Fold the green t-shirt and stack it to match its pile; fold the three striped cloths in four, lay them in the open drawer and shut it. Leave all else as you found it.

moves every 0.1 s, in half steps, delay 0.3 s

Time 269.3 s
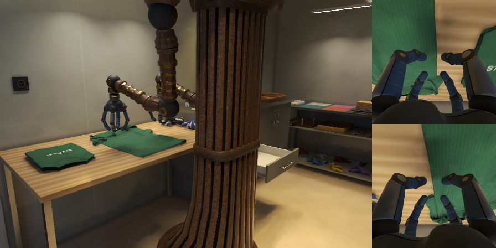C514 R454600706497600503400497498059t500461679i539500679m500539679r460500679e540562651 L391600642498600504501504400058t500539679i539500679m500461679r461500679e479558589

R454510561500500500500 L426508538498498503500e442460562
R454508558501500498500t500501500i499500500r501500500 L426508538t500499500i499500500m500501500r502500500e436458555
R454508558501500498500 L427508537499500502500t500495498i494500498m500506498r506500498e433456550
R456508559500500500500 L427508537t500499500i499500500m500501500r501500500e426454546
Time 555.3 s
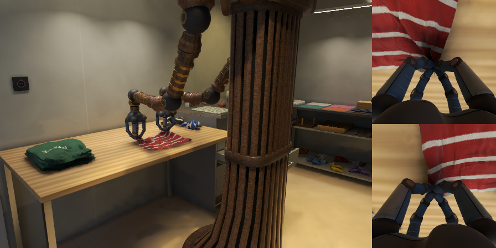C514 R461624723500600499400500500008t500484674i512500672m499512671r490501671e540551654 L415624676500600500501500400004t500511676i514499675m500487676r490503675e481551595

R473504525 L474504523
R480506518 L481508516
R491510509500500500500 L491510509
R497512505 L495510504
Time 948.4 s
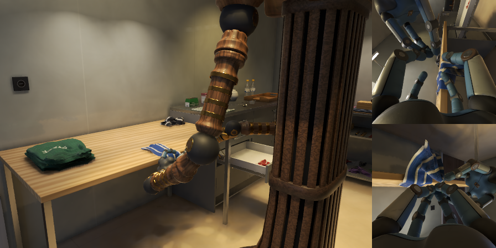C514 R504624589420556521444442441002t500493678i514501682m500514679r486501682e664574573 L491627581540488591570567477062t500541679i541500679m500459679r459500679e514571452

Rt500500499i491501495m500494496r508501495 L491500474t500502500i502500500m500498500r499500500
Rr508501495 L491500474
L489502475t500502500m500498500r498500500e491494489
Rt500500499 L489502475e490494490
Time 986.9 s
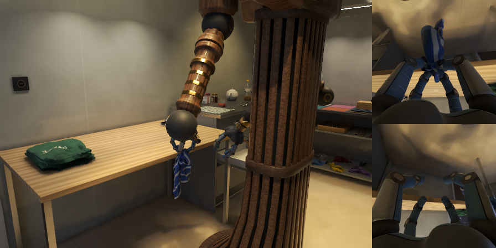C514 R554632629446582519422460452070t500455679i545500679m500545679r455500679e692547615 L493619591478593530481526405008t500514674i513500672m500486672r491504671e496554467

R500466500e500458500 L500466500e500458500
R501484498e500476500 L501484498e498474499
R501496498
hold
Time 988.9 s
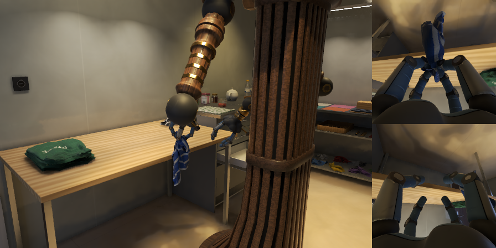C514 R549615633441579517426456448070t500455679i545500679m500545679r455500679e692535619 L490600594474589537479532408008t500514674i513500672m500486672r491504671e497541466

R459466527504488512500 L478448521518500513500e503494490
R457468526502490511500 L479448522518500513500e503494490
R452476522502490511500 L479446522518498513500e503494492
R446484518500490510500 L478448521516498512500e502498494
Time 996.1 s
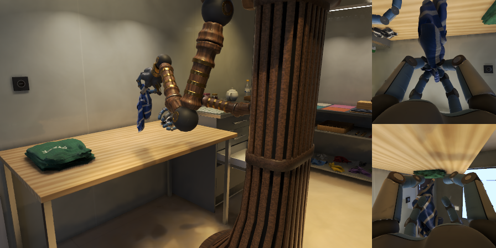C514 R466594654420547462500438422070t500455679i545500679m500545679r455500679e605564616 L437541645452557567466558426008t500514674i513500672m500486672r491504671e500560517

R500498500
R497498500500498500500
R497498500500496500500
R496496499
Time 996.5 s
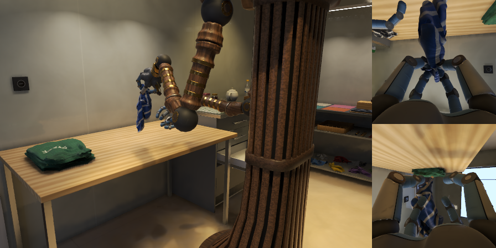C514 R463592654421547461502438422070t500455679i545500679m500545679r455500679e592562607 L437541645452557567467558426008t500514674i513500672m500486672r491504671e500560517

hold
hold
hold
hold
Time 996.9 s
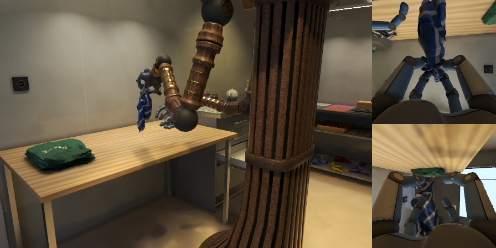C514 R462592654422547459504438422070t500455679i545500679m500545679r455500679e588561606 L437541645452557567467558426008t500514674i513500672m500486672r491504671e500560517

hold
hold
R504498501
hold
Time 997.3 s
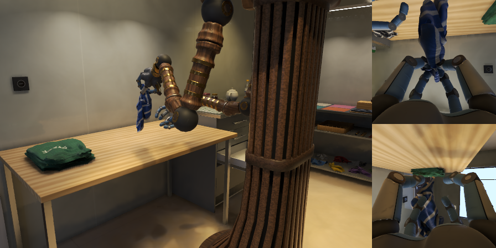C514 R462592654422547459504438422070t500455679i545500679m500545679r455500679e588561606 L437541645452557567467558426008t500514674i513500672m500486672r491504671e500560517

hold
hold
hold
hold
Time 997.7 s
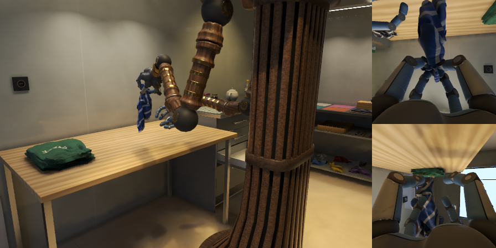C514 R462592655422547459504438422070t500455679i545500679m500545679r455500679e588561606 L437541645452557567467558426008t500514674i513500672m500486672r491504671e500560517

R503504492500504500500
R503506490499508502500e539510511
R504504491500510503500e554512524
R509506491502510501500e575512546
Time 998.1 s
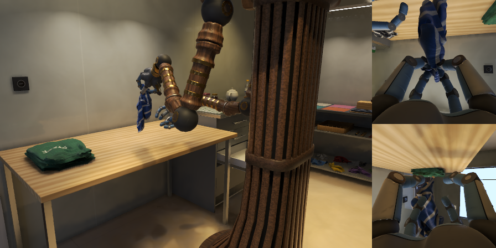C514 R462592654421547460503438422070t500455679i545500679m500545679r455500679e588561606 L437541645452557567467558426008t500514674i513500672m500486672r491504671e500560517

R507506490499510502500e589510575
R500500493498512503500e588502594
R498498489499516504500e582492595
R503506482499518504500
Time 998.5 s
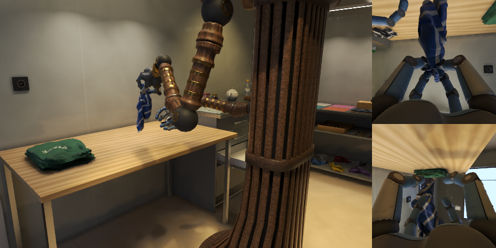C514 R462594652419547466497438422070t500455679i545500679m500545679r455500679e601564613 L437541645452557567467558426008t500514674i513500672m500486672r491504671e500560517

R506512477499522504500m500501500
R504512473499526504500
R504512471499528504500
R502512470499528504500
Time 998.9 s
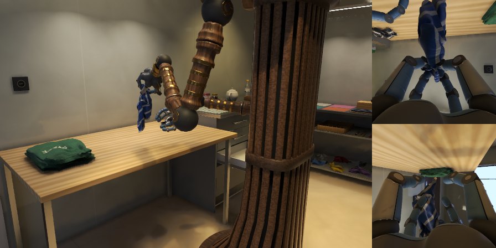C514 R462595651415545474490438423070t500455679i545500679m500545679r455500679e619563631 L437541645452557567466558426008t500514674i513500672m500486672r491504671e500560517

R501512471499528504500
R500512473499528504500
R497510476498526503500
R488506479499526502500
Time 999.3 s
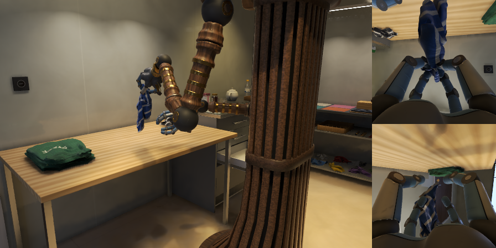C514 R462598645409542495475436427071t500455679i545500679m500546679r455500679e628563631 L437541645452557567467558426008t500514674i513500672m500486672r491504671e500560517

R477504484500526503500
R473504486502526501500
R473504486502526501500
R473502486500526503500
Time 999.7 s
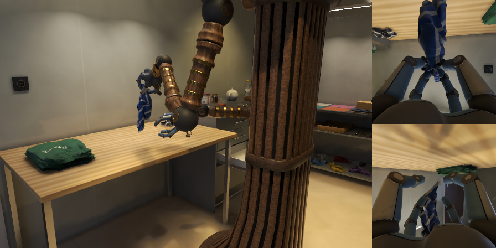C514 R460600640409540513462435434071t500455679i545500679m500546679r455500679e628564621 L437541645452557567467558426008t500514674i513500672m500486672r491504671e500560517

R473504486500528503500
R473504486502530501500
R473502486502528501500
R476498493500518503500
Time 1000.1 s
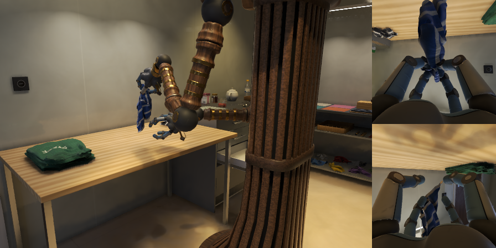C514 R453601638413538531451434442071t500455679i545500679m500546679r455500679e620565614 L437541645452557567467558426008t500514674i513500672m500486672r491504671e500560517

R479496505
R484494513
R486494512
R485494511
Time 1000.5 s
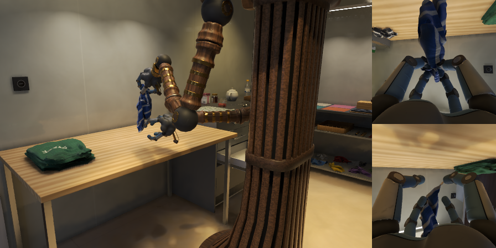C514 R447602636419536545443434451071t500455679i545500679m500546679r455500679e609565612 L437541645452557567467558426008t500514674i513500672m500486672r491504671e500560517

R483496510
R483496510
R483494510
R485494511
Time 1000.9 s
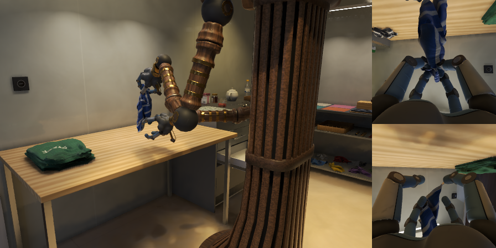C514 R443601639419536545443434451071t500455679i545500679m500546679r455500679e604564611 L437541645452557567467558426008t500514674i513500672m500486672r491504671e500560517

R485494511
R483494510
R483494510
R491496506
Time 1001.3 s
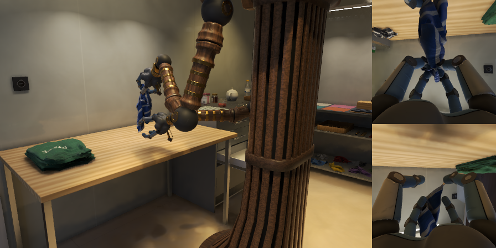C514 R439600641419537545443434451071t500455679i545500679m500546679r455500679e600564611 L437541645452557567467558426008t500514674i513500672m500486672r491504671e500560517

R499498502
hold
hold
hold
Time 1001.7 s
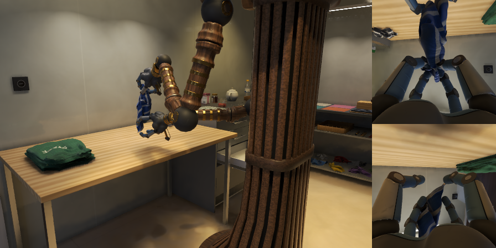C514 R435600643419537545443434451071t500455679i545500679m500546679r455500679e596563611 L437541645452557567467558426008t500514674i513500672m500486672r491504671e500560517

hold
Rt500499500i501500500r499500500
R504500501t500496500i504500500m500503500r496500500
R506500502t500497500i503500500r497500500
R506500502t500495500i506500500m500505500r495500500
R504500501t500498500i503500500m500503500r497500500
R506502499t500494500i506500500m500506500r494500500
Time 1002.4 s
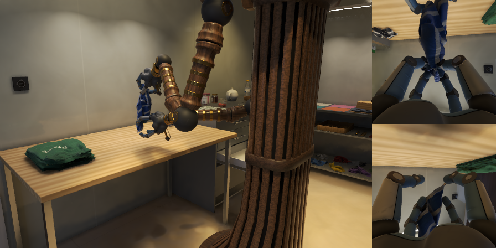C514 R435600643419537545443434451074t500453679i547500679m500547679r453500679e597563611 L437541645452557567467558426008t500514674i513500672m500486672r491504671e500560517

R507502500t500497500i502500500m500503500r497500500
R506502502t500493500i506500500m500506500r494500500
R506502502t500498500i502500500m500502500r498500500
Rt500494500i507500500m500507500r493500500
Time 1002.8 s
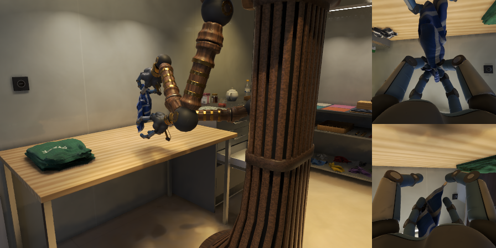C514 R436600643419537545443434451082t500449679i551500679m500551679r449500679e597563611 L437541645452557567467558426008t500514674i513500672m500486672r491504671e500560517

R506500499t500498500i503500500m500503500r497500500
R507502500t500493500i507500500m500507500r493500500
Rt500498500i502500500m500502500r498500500
R504502501t500493500i507500500m500507500r493500500
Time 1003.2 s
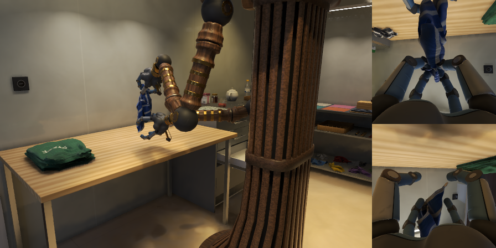C514 R437601644419537545443434451095t500443679i557500679m500557679r443500679e598563611 L437541645452557567467558426008t500514674i513500672m500486672r491504671e500560517

R504502501
R502498504
R497496508
R494496508
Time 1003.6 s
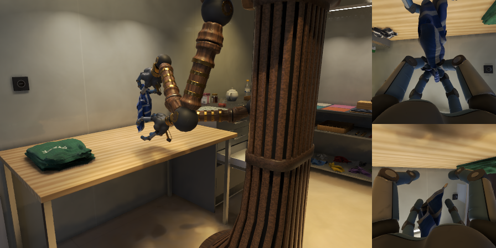C514 R437602644419537545443434451106t500437679i562500679m500562679r438500679e598564612 L437541645452557567467558426008t500514674i513500672m500486672r491504671e500560517

R495496507
R495496507
R495496507
R499496504
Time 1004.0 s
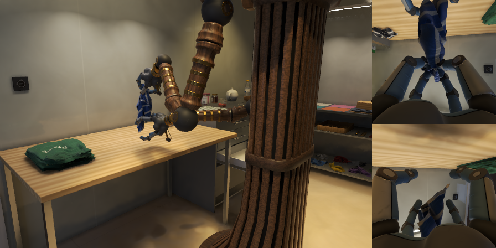C514 R436602645419537545443434451111t500434679i565500679m500565679r435500679e597563612 L437541645452557567467558426008t500514674i513500672m500486672r491504671e500560517

hold
hold
hold
hold
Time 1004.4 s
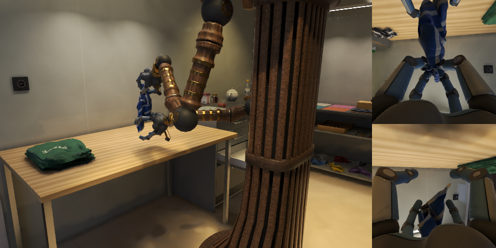C514 R435602646419537545443434451111t500434679i565500679m500565679r435500679e596563612 L437541645452557567467558426008t500514674i513500672m500486672r491504671e500560517

R502498501
hold
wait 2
R501498498t500502500i498500500m500498500r502500500
Rt500505499i494500499m500493499r506500499
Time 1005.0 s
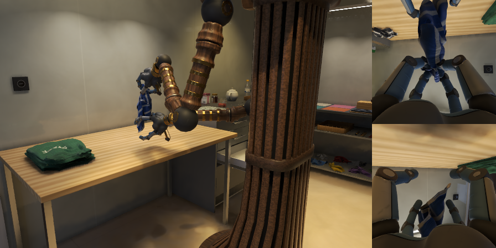C514 R435601646419537545443434451111t500434679i565500679m500565679r435500679e596563612 L437541645452557567467558426008t500514674i513500672m500486672r491504671e500560517

R500498497t500516497i478500496m500478496r522500496
R500498497t500504500i496500500m500496500r504500500
R501496496t500503501i498500501m500499501r502500501
Rt500502501i498500501m500497501r502500501
R501498498t500501501i499500501m500498501r501500501
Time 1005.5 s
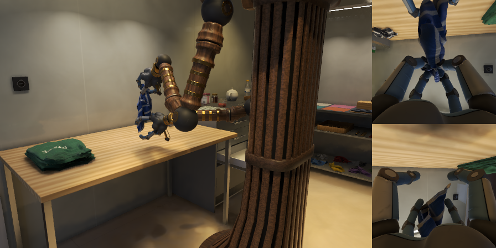C514 R434601646419537545443434451089t500444677i553500677m500553677r447500677e596563612 L437541645452557567467558426008t500514674i513500672m500486672r491504671e500560517

R500498497t500504500i496500500m500495500r504500500
Rt500504500i497500500r503500500
R501498498t500507499i490500498m500490498r510500498
R500498497t500501500i499500500m500498500r501500500
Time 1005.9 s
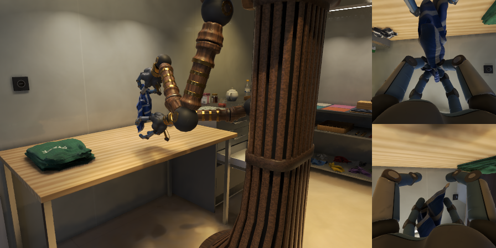C514 R434601645419537545443434451088t500445679i553500678m500552679r447500678e595563612 L437541645452557567467558426008t500514674i513500672m500486672r491504671e500560517

R500496497t500504501i497500501m500496501r503500501
R501496498t500504500i498500501m500497501r502500501
R501498498t500505500
R500498497t500505500i495500500m500494500r505500500
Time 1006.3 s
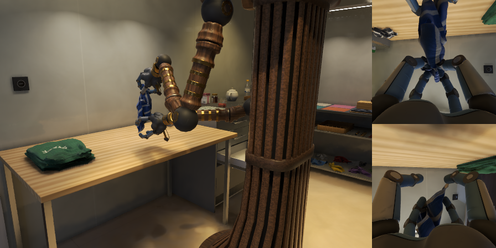C514 R433601645419537545443434451077t500450678i547500678m500547678r453500678e595563611 L437541645452557567467558426008t500514674i513500672m500486672r491504671e500560517

R500496497t500505500i495500500m500495500r505500500
R500496497t500505500m500495500
Rt500505500i495500500m500495500r505500500
R501498498t500505500i495500500m500495500r505500500
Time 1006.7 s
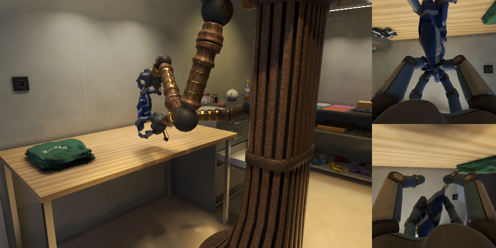C514 R433601644419537545443434451069t500455679i545500679m500544679r455500679e594563611 L437541645452557567467558426008t500514674i513500672m500486672r491504671e500560517

R500496497t500505500i495500500m500495500r507500500
R500496497t500505500i495500500m500494500r505500500
R500498497t500505500i495500500m500495500r505500500
R500498497t500505500i495500500m500494500r505500500
